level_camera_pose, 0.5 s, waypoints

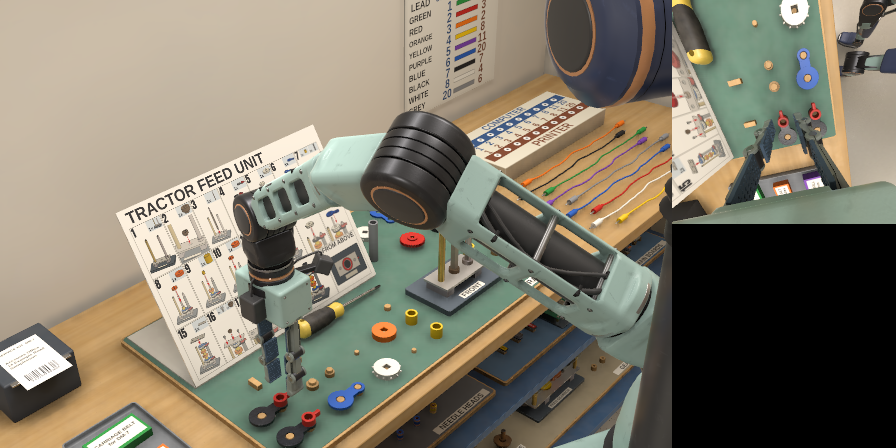R -111 869 1013, 2 100 0, 72 -2 -69, 35. Base. Camera 1748, -2 52 86, 100 4 0
R472717503502600500572498431035 B500500500

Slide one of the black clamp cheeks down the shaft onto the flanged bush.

R471719502500600499570499429035
